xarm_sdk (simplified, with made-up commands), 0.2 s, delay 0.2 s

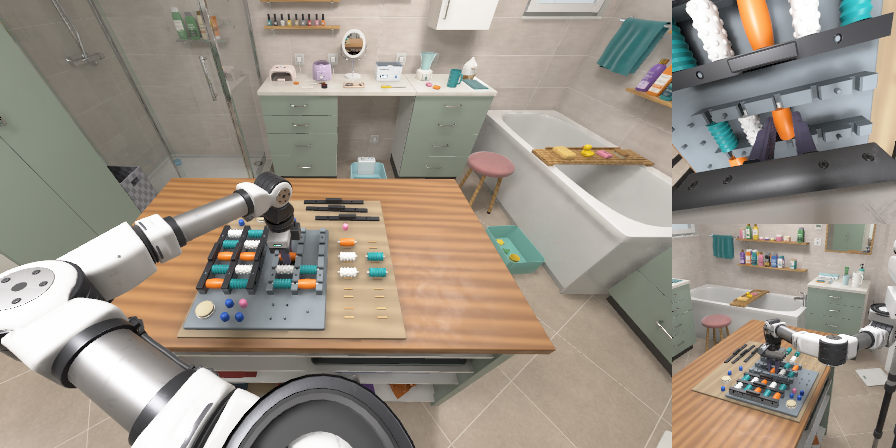R 697 53 47, 0 0 -100, 99 -17 0, 24. Base. Camera 251 -13 590, 71 -11 -70, -16 -99 0
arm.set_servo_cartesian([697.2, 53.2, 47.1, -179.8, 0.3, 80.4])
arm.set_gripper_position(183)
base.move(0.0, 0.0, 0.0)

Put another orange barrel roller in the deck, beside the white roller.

arm.set_servo_cartesian([697.2, 53.1, 46.1, -179.8, 0.2, 80.4])
arm.set_gripper_position(299)
